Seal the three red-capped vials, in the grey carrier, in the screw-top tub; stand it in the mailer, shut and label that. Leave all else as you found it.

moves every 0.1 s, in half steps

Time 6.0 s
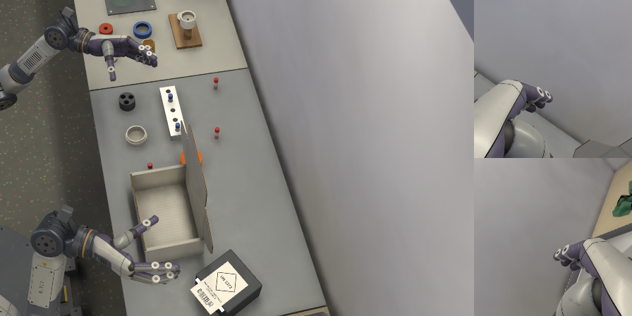C558 R489799381591507541541497409096t515488623i521606624m504606625r487607622l472604602e415869347 L461822512555508417417504445096t515512623i521394624m504394625r487393622l472396602e358881531

hold
Lm500502500
Li498500500m500519499r500511501l500502501
Li496500500m500544485r500542494l502524507
Li495500500m502556462r502564467l506554496
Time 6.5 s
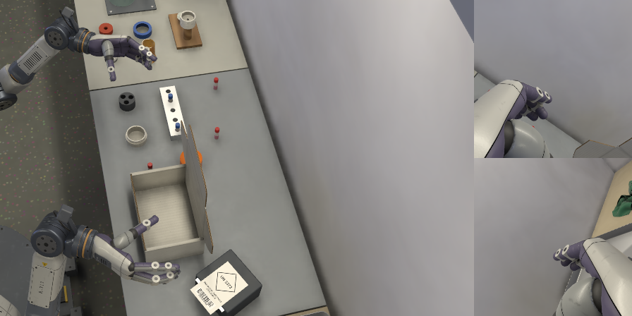C558 R489799381591507541541497409096t515488623i521606624m504606625r487607622l472604602e415869347 L461822512555508417417504445086t515512623i518395624m504427618r487421620l473410608e358881531

Lm502542456r503552448l507562468
Li498500500m502519468r502525456l504539454
Ll502512462
Lm500501494r500500495
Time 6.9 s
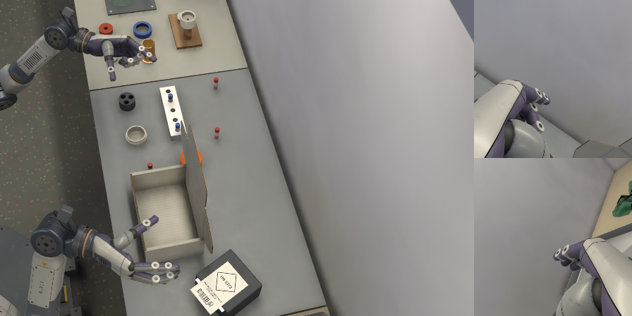C558 R489799381591507541541497409096t515488623i521606624m504606625r487607622l472604602e415869347 L461822512555508417417504445071t515512623i516395624m506457579r490461571l478462565e358881531

Lm500500495r500499495l501499494
R500496500 L500496500l500500498
R500482500e500482500 L500482500e500482500
R500466500e498464499 L500466500e500464500
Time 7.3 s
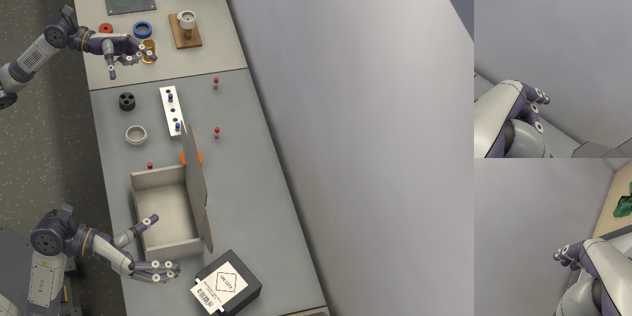C558 R489797381591507541541497409096t515488623i521606624m504606625r487607622l472604602e415867347 L461819512555508417417504445072t515512623i516395624m506457574r490460567l478461560e358879531

R498452499e502452501 L500452500e502452501
R498444499e509448504 L498444499e507450505
R500448500e507452503 L500448500e506454502
R502456501e502456501 L500456500e502456501
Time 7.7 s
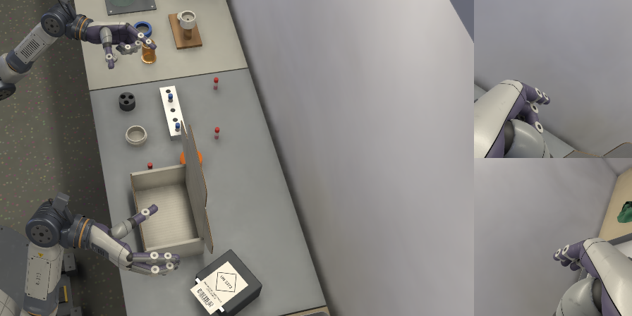C558 R488786381591507541541497409096t515488623i521606624m504606625r487607622l472604602e416857348 L461808512555508417417504445072t515512623i516395624m506457574r490460567l478461560e359870531

R500460500e500458500 L500460500e498458499
R500458500e500458500 L500458500e498458499
R500464500e494462498 L500464500e496460499
R500476500e489472496 L500476500e491468495
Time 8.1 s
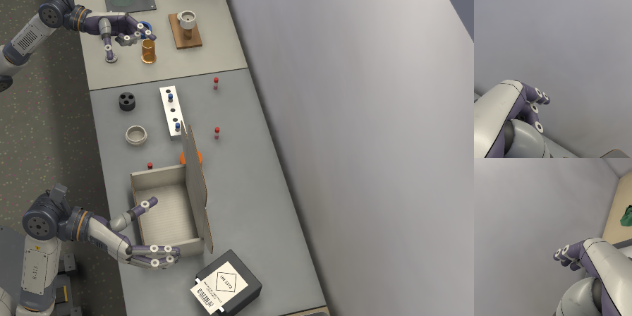C558 R489778381591507541541497409096t515488623i521606624m504606625r487607622l472604602e416849347 L461800512555508417417504445072t515512623i516395624m506457574r490460567l478461560e359861531

hold
hold
hold
hold
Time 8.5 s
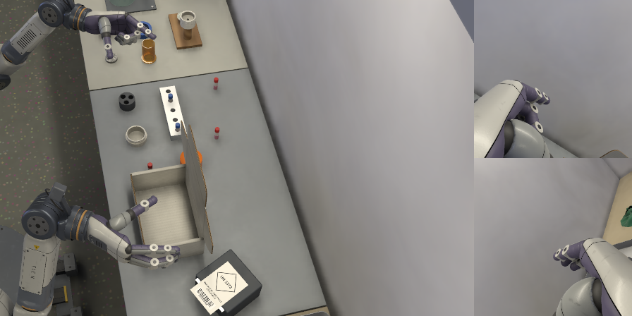C558 R488778380591507541541497409096t515488623i521606624m504606625r487607622l472604602e415847347 L461800512555508417417504445072t515512623i516395624m506457574r490460567l478461560e358859530

hold
R500500500 L488508508507500505500t500496501i500504501
L478520517513500510500t500488501i500511501
L466532527521498517500t500489501i500512501
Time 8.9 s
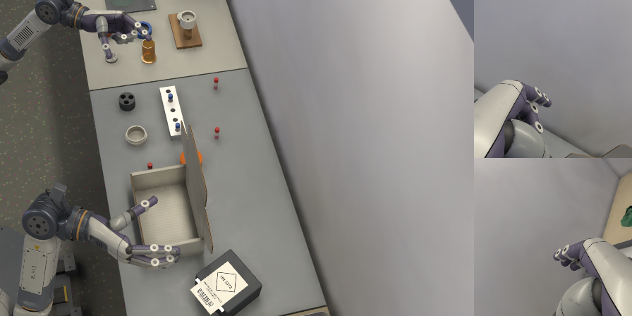C558 R489778380591507541541497409096t515488623i521606624m504606625r487607622l472604602e415847347 L459802513555514418417503445064t515508624i516400625m506457574r490460567l478461560e355858533

L459538534524498520500t500487500i500514500
L457542535528498522500t500488500i500513500
L455542534530500522500t499487500i499513500
L454542536530500522500t500486500i500513500
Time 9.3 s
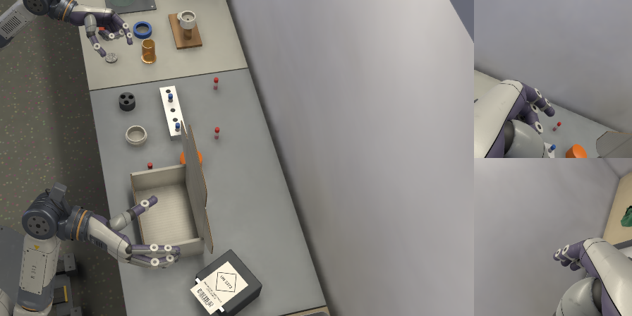C558 R489778380591507541541497409096t515488623i521606624m504606625r487607622l472604602e415847347 L449813521552540424417502444037t515490624i515419625m506457574r490460567l478461560e345854542

L454544536528500522500t500488500i500512500
L457544535528500522500t500490500i500510500
L460542532528498522500t500492500i500504500
L466534526523498518500t500500499i500503500
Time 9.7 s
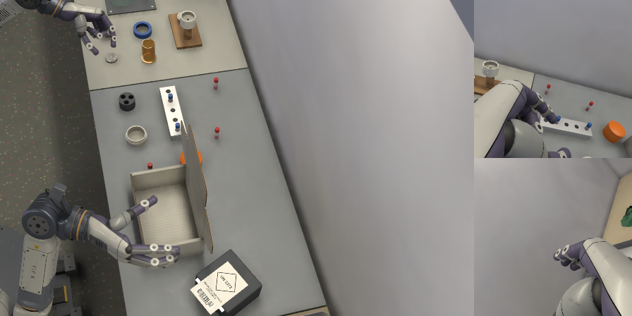C558 R489778381591507541541497409096t515488623i521606624m504606625r487607622l472604602e415847347 L440822529545561435417500444020t515478624i515429625m506457574r490460567l478461560e335849550

L473524520516500513500t501488498i501515497m500500498r500500498l501500498
L487514512510500506500t500496499i500505499m500499500r500500499l501500500
Lt502482496i502515495m500500498r500500497l500500498
Lt500504501i499493501m500500502r500500501l500500501
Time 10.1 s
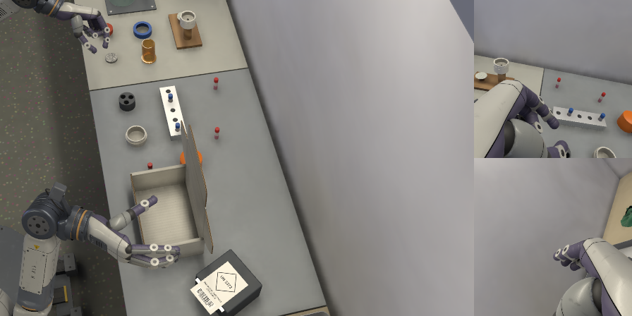C558 R488778381591507541541497409096t515488623i521606624m504606625r487607622l472604602e415847347 L437825531542567439418500443008t516470623i516438623m506456573r490460565l479461559e332847552

Li499492502m500500501r500500501
hold
R495504502497494501500t500503501i500498501m500499500r500498500l500499501 Li499496501
R486510509494484504500t500510503i500495502m500497501
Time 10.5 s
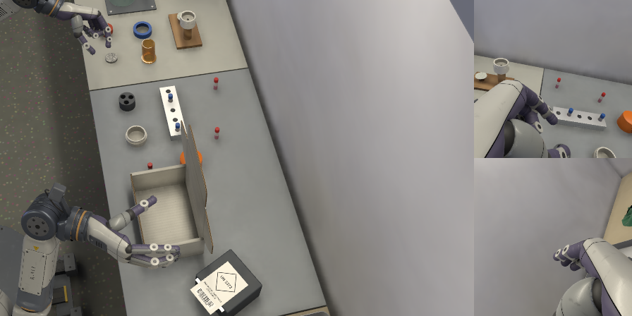C558 R488778381590508543544496410096t515489623i521605625m504606625r487606622l472604603e414847347 L437825531542567439418500443017t515476624i515431625m506456574r490460566l479461560e332847552

R475520514492472505500t500505501i500498501m500499500
R469526520488462508500t500499500i500501500m500499500
R463530524484456509500i500502499e449500437
R462530526484454509500t500496499e448494435
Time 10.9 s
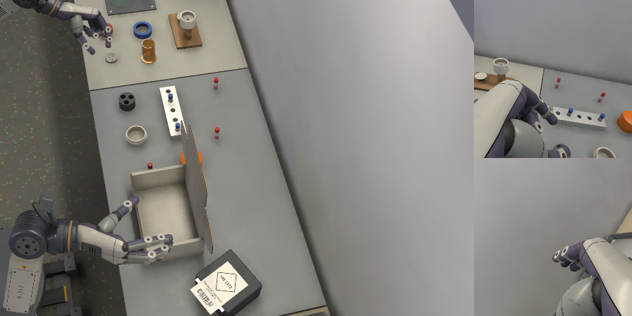C558 R481784386574518564566492426096t515491624i521602625m504604626r488605622l472603603e406849338 L437825531542567439417500444017t515476624i515431625m506456574r490460566l479461560e332847552

R462530526484454509500
R462530526484454509500
R464530527484454509500
R464530527486454509500
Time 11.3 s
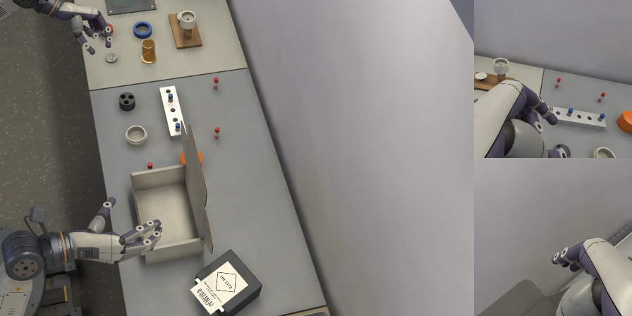C558 R473790392552529580585489448096t515490624i521599626m504604626r488605622l472603603e396846326 L437825531542567439417500443017t515476624i515431625m506456574r490460566l479461560e332847552

R463530529486454509500
R465530529486454509500
R465530529486454509500
R465530529484454509500
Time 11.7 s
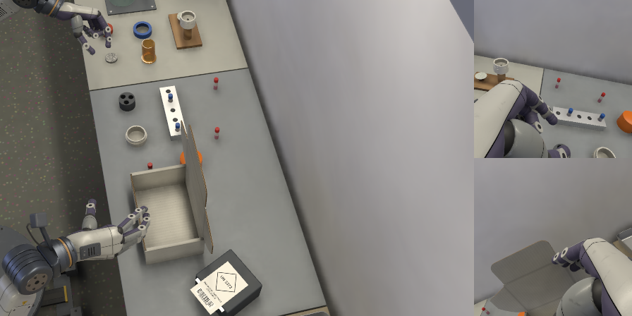C558 R463798399518542589598492484096t515490624i521599626m504604626r488605622l472603603e392842319 L437825531542567439418500443017t515476624i515431625m506456574r490460566l479461560e332847552

R464530531484454509500
R464530531484454509500
R468528528486460509500
R475524525488468508500
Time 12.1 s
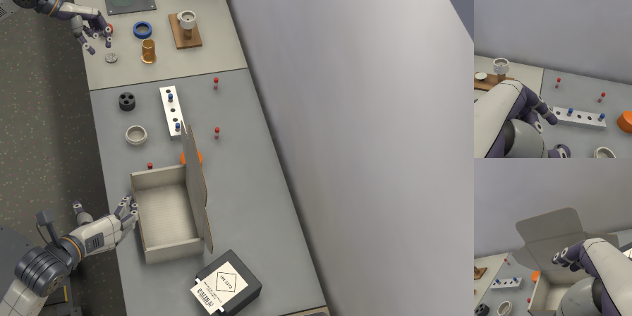C558 R456803404491551586599497512096t515490624i521599626m504604626r488605622l472603603e393837316 L437825531542567439418500443017t515476624i515431625m506456574r490460566l479461560e332847552

R483516515493478506500
hold
hold
L498500499
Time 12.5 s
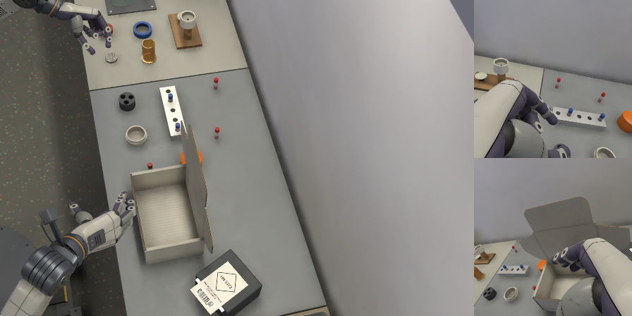C558 R453805406482553583598500522096t515490624i521599626m504604626r488605622l472603603e395836316 L437825531542567439418500443017t515476624i515431625m506456574r490460566l479461560e332847552

hold
L501502498
L508508486
R499500502 L518516470498502499500
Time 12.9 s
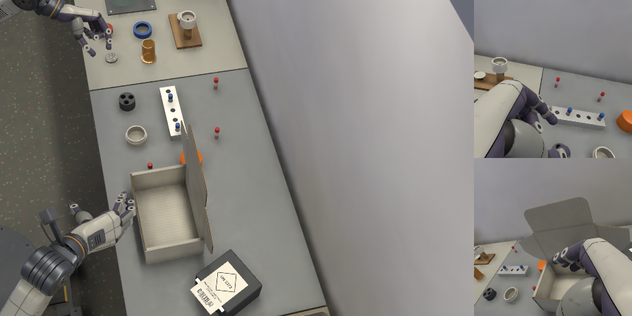C558 R454805406482553583598500521096t515490624i521599626m504604626r488605622l472603603e395836316 L438826529542567439417500444017t515476624i515431625m506456574r490460566l479461560e332847551

L530526451498504499500
L537536437498504499500
L542542426498504499500
L546544421498504499500
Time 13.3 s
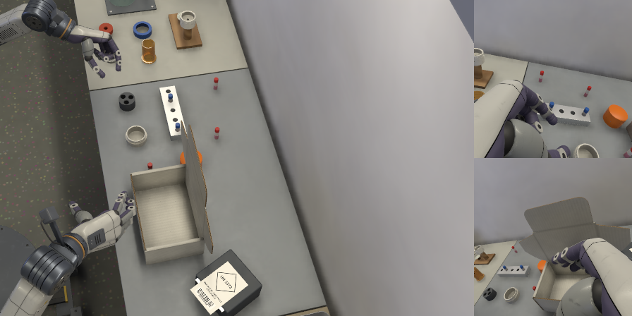C558 R453805406482553583598500521096t515490624i521599626m504604626r488605622l472603603e395836316 L446834516540566436416500446017t515476624i515431625m506456574r490460566l479461560e338852546

L546546419498504499500
L546546419498504499500
L546546421498504499500
L546546421497504497500
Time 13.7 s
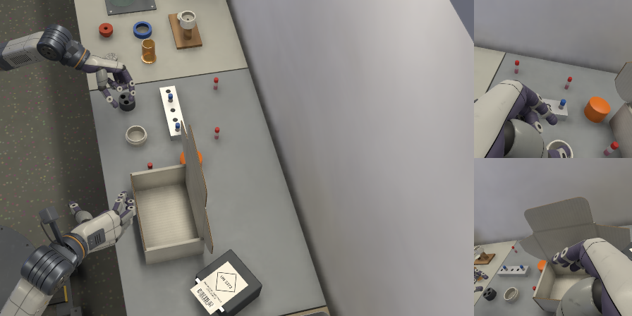C558 R453805406482553583598500521096t515490624i521599626m504604626r488605622l472603603e395836316 L454842501539565435414500449017t515476624i515431625m506456574r490460566l479461560e347858537

L546544421497504497500
L546544421498504499500
L544542425498504499500
L539540432499504497500
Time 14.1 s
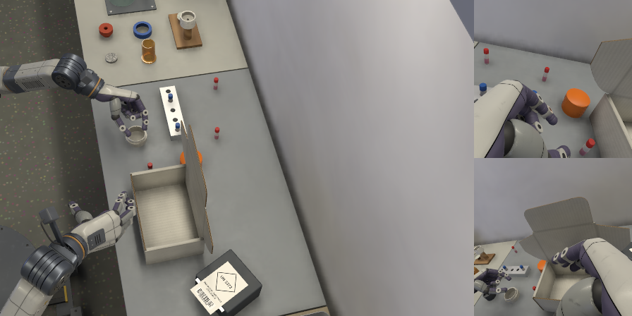C558 R454805406482553583598500521096t515490624i521599626m504604626r488605622l472603603e395836316 L464852483537563432412500452017t515476624i515431625m506456574r490460566l479461560e354863525

L530532445
L521522463500502500500
L511510483
hold
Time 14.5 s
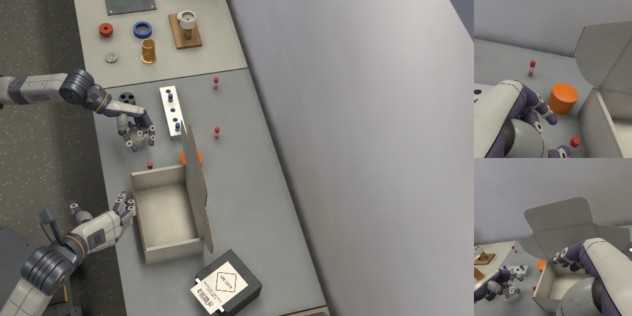C558 R454805406482553583598500521096t515490624i521599626m504604626r488605622l472603603e395836316 L468856476537563431412500453017t515476624i515431625m506456574r490460566l479461560e358865519

hold
hold
L504510489
L511520478
L516528470
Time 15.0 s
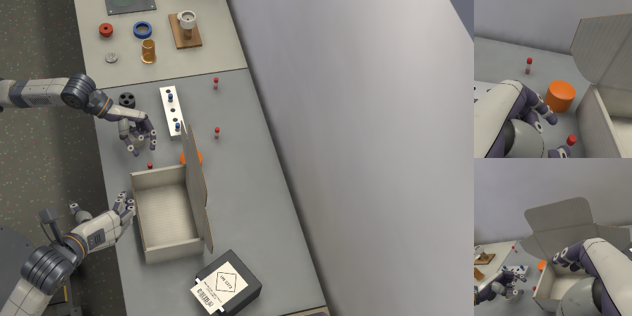C558 R453805406482553583598500521096t515490624i521599626m504604626r488605622l472603603e395836316 L469858474537563431412500453017t515476624i515431625m506456574r490460566l479461560e358866517

L519530469
L516528470
L512522475
L508512486
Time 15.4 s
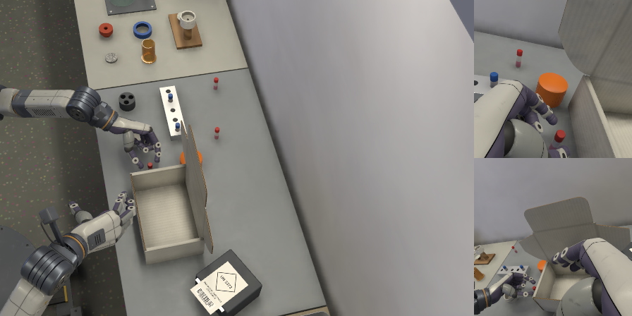C558 R453805406482553583598500521096t515490624i521599626m504604626r488605622l472603603e395836316 L473864468537563431412500453017t515476624i515431625m506456574r490460566l479461560e360867512

L502504494
hold
Lt500495500i500505500
hold
Li500505500
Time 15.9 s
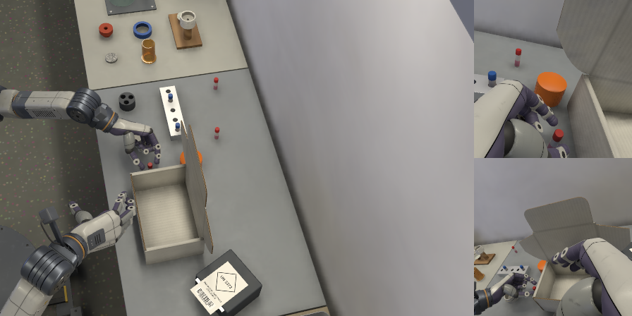C558 R453805406482553583598500521096t515490624i521599626m504604626r488605622l472603603e395836316 L473864467537563431412500453012t515473624i515434625m506456574r490460566l479461560e360867511

Lt499496500i500505500
Lt500497500i501505500
Lt500497500i501505500
Lt500496500i500505500
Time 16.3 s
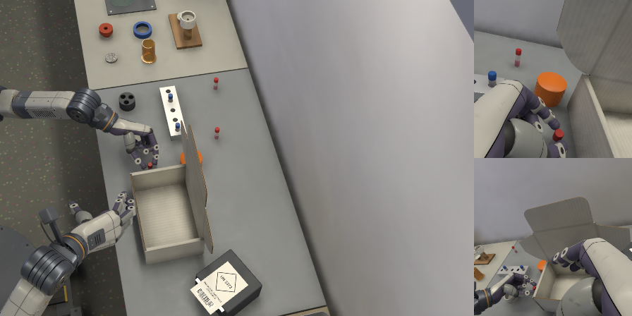C558 R453805406482553583598500521096t515490624i521599626m504604626r488605622l472603603e395836316 L473864467537563431412500453006t515469624i516440625m506456574r490460566l479461560e360867511

Lt500496500i500505500
Lt500496500i500505500
Lt500499499i500503499
Lt500494498i501507497m500500499r500500498l500500499
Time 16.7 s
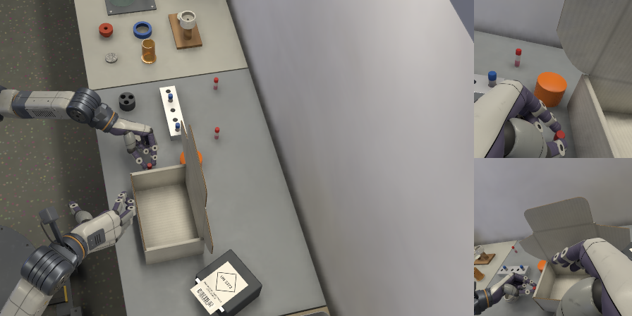C558 R453805406482553583598500521096t515490624i521599626m504604626r488605622l472603603e395836316 L473864467537563431412500453002t515467625i516443626m506456574r490460566l479461560e360867511

Lt501489496i502511495m500500497r500500497l501500497
Lt501487496i502511496
Li502511496m500500497r500500497l501499497
Lm500500497r500500497l501500497
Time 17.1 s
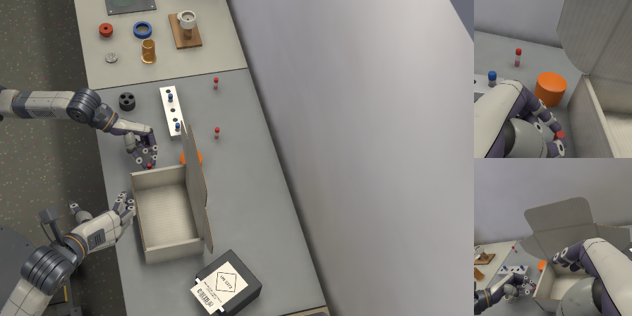C558 R453805406482553583598500521096t515490624i521599626m504604626r488605622l472603603e395836316 L473864467537563431412500453001t515466624i516444625m506456571r490460564l479461557e360867511

Lt502487496i502512496m500500497l500500498
Lm500500497r500500497l500500498
Lm500500497l500500498
L500490500i502512495m500500497r500499497l500499498
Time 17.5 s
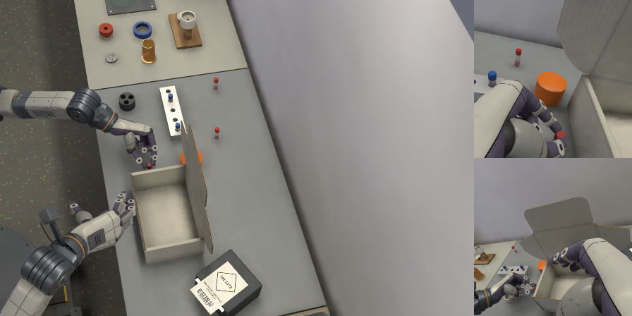C558 R453805406482553583598500521096t515490624i521599626m504604626r488605622l472603603e395836316 L473864467537563431412500453001t515466624i516444625m506456568r490460560l479460554e360867511

L499470502m500500497l500499498
L494456521498496499500
L483458556498486499500m500500497r500499498l500499499
L473470586500480500500
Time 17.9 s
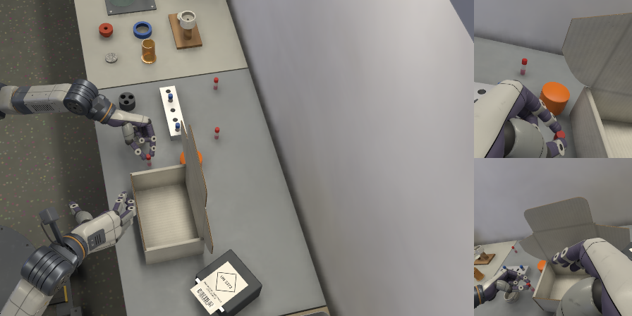C558 R454805406482553583598500521096t515490624i521599626m504604626r488605622l472603603e395836316 L471857472540562433414500449001t515466624i516444625m506456564r490459557l478459552e360866513

L467480601500476500500
L465484607500474500500m500499499r500499499l500499499
L465486607500474500500
L465486607500474500500
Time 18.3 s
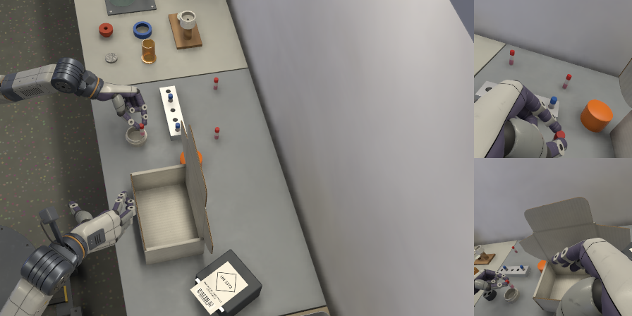C558 R453805406482553583598500521096t515490624i521599626m504604626r488605622l472603603e395836316 L465853494551562441424500435001t515466624i516444625m506455563r490458556l478458551e351867520

L465486607500474500500
L468486605500474500500e462492532
L469486602502476501500
L472488588502478501500
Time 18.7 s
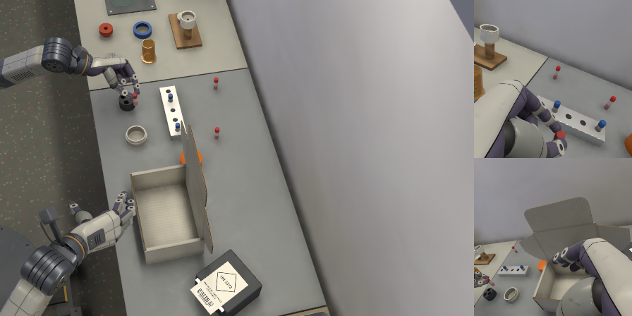C558 R453805406482553583598500521096t515490624i521599626m504604626r488605622l472603603e395836316 L458850516561562451437500422001t515466624i516444625m506455562r490458556l478458551e343865526

L478492567500484500500
L487496540500490500500
L495498518
hold
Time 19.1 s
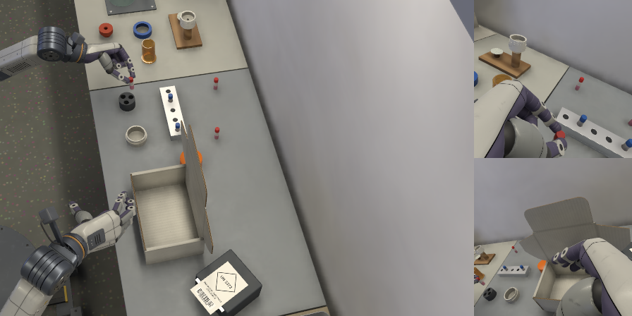C558 R453805406482553583598500521096t515490624i521599626m504604626r488605622l472603603e395836316 L455849526565562456444500417001t515466624i516444625m506455562r490458556l478458551e340865528

hold
hold
L492508488
L486514475
L483520468
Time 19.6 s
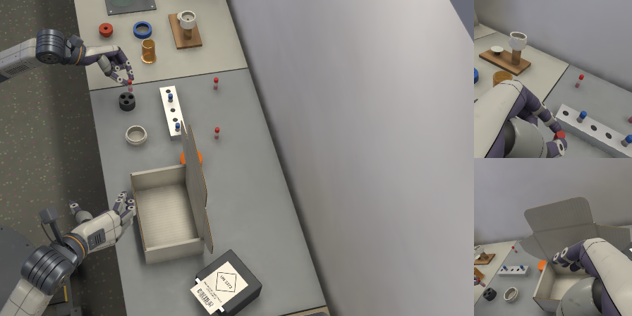C558 R454805406482553583598500521096t515490624i521599626m504604626r488605622l472603603e395836316 L454850524565563456444500417001t515466624i516444625m506455562r490458556l478458551e338866526

L484522470
L488522480
L495520492
L498516499
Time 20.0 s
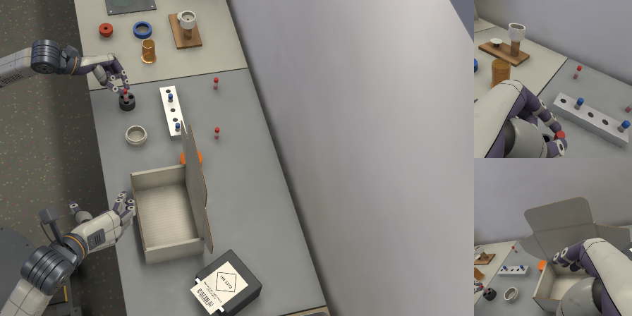C558 R453805406482553583598500521096t515490624i521599626m504604626r488605622l472603603e395836316 L452855520565563456444500417001t515466624i516444625m506455562r490458556l478458551e334868523

L500518500
L500522500t503486496r499499500
L500528500
L500530500
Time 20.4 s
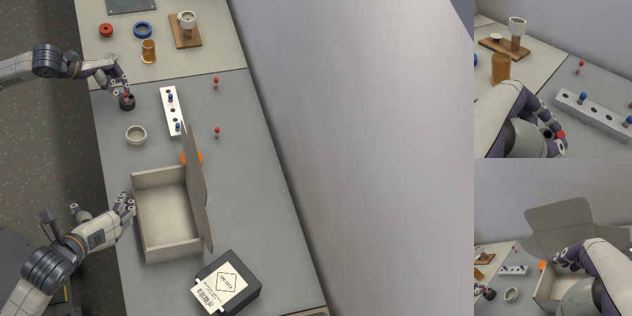C558 R453805406482553583598500521096t515490624i521599626m504604626r488605622l472603603e395836316 L451858520565563456444500417001t516466624i516444625m506455562r490457556l478458551e332868521

L500530500t501490497i501509497
L500520500t500497499i500503499
Lt500501500i500499500
Lt500504500i500497500
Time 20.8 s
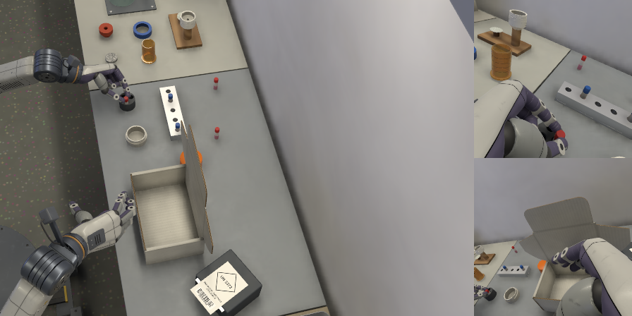C558 R453805406482553583598500521096t515490624i521599626m504604626r488605622l472603603e395836316 L452863520565562456444500417003t516467624i516443625m506455562r490457556l478458551e330869520

Lt500505500i500496500
hold
Lt499501500i499495500m500501503r500502502l501501502
Lt499500500m500501504r500501503l500501503
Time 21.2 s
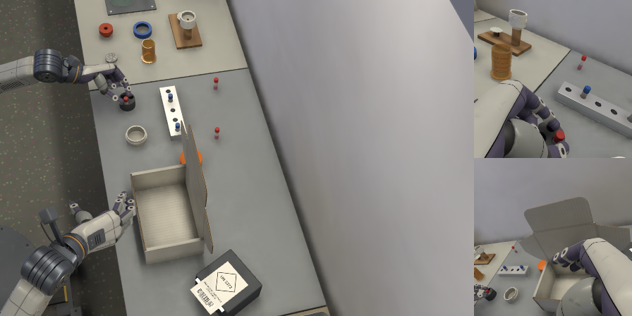C558 R453805406482553583598500521096t515490624i521599626m504604626r488605622l472603603e395836316 L451863520565563456444500417009t516471624i516439625m506455563r490457556l478458551e330869520

Lm500501508r500502507l501502506
Lm500500505l500501504
Li500499500m500500504r500500503
Lm500500502r500500502l500500502
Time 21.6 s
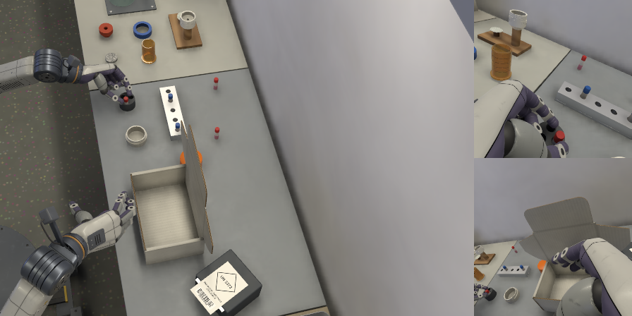C558 R453805406482553583598500521096t515490624i521599626m504604626r488605622l472603603e395836316 L452863520565563456444500417010t515471624i515435625m507456571r490459563l478460557e330869520

Lm500500502r500500502
Lm500500502r500501503
L500490500m500500502r500500502l501500501
L500470500m500500502
L519452495498502499500t500505500i500496500m500500502r500500501e538492519
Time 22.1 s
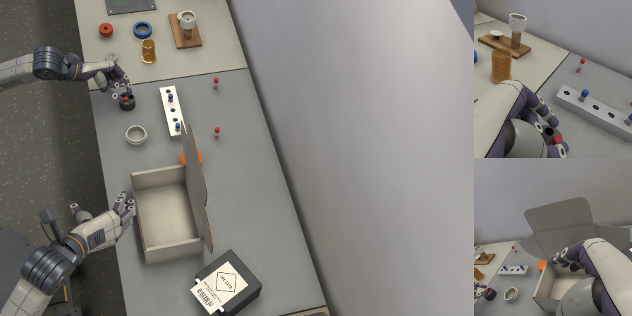C558 R453805406482553583598500521096t515490624i521599626m504604626r488605622l472603603e395836316 L452859520565562456444500417010t515471624i515435625m507456573r490459566l479460558e332869521

L552448488498504499500l500501501
L584452481499508497500
L601460477499510497500
L606472475497510497500
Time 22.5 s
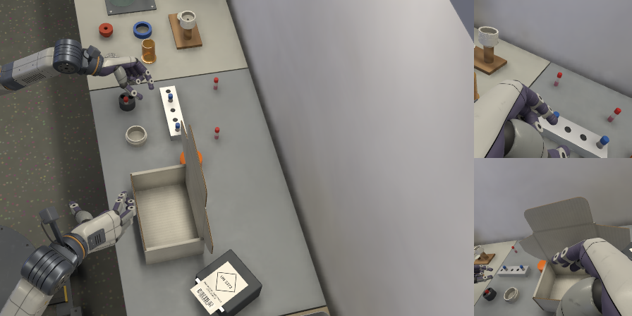C558 R454805406482553583598500521096t515490624i521599626m504604626r488605622l472603603e395836316 L466851516563561452440500420017t515475624i515431625m507456574r490460566l478461559e350866523

L609484474497510497500
L611500472497512497500
L611516474497510497500
L606528475497510497500
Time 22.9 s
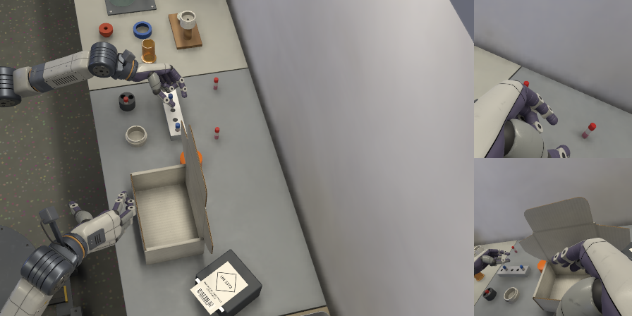C558 R453805406482553583598500521096t515490624i521599626m504604626r488605622l472603603e395836316 L492851510560559445433499426017t515476624i515431625m507456574r490460566l478461559e369860519

L602536475497510497500
L585534479500508496500e557466492
L562528483499504497500e540466507
L537518493499502497500e524474511
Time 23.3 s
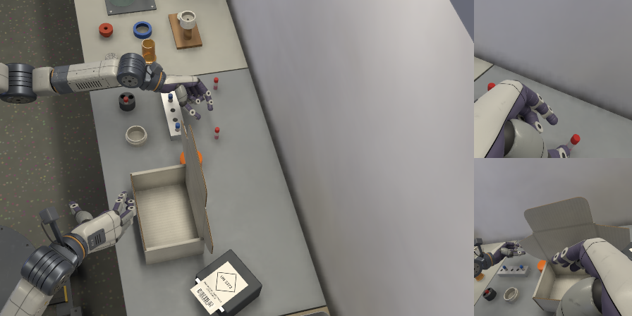C558 R454805406482553583598500521096t515490624i521599626m504604626r488605622l472603603e395836316 L508856505558557441429500430017t515476624i515431625m507456574r490460566l478461559e381853518

L515510499e509488505
Le501498503
hold
hold
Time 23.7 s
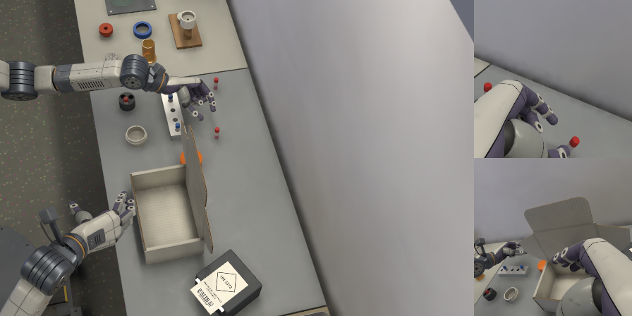C558 R453805406482553583598500521096t515490624i521599626m504604626r488605622l472603603e395836316 L509857505558556441429500430017t515476624i515431625m507456574r490460566l478461559e383851519

L508508490
L518518481e514492492
L525524473e519486496
L526526476
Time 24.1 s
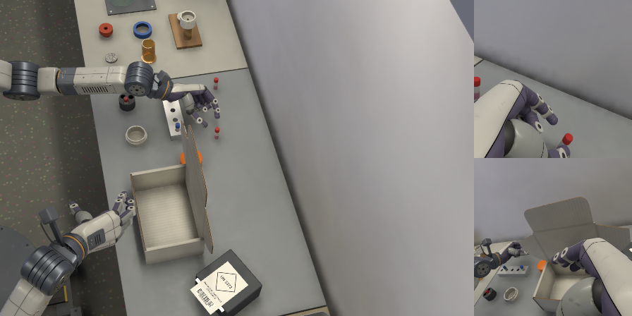C558 R453805406482553583598500521096t515490624i521599626m504604626r488605622l472603603e395836316 L513861501558556441429500430017t515476624i515431625m507456574r490460566l478461559e385850517

L526524478
L521520480
L511510487
L504504495
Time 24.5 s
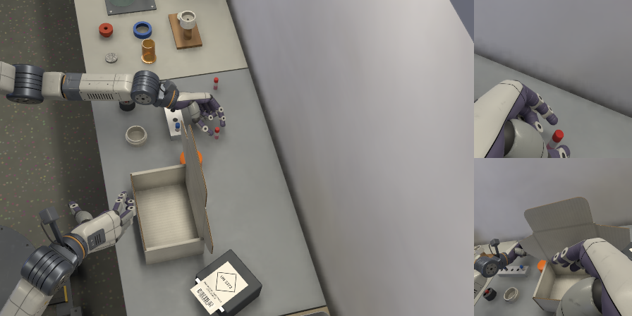C558 R454805406482553583598500521096t515490624i521599626m504604626r488605622l472603603e395836316 L516864498558556441429500430017t515476624i515431625m507456574r490460566l478461559e388848514

hold
Lt500495500i500505500
hold
Li500505500
Lt500496500i500505500
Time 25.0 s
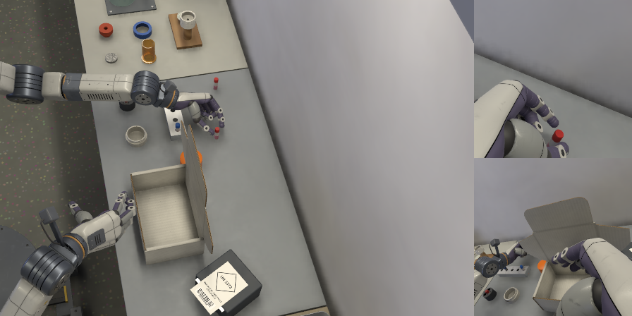C558 R454805406482553583598500521096t515490624i521599626m504604626r488605622l472603603e395836316 L516864498558556441429500430010t515471624i516436625m507456574r490460566l478461559e388848514

Lt500497500i500505500
Lt500497500i500505500
Lt500497500i501505500
Lt500496500i501505500
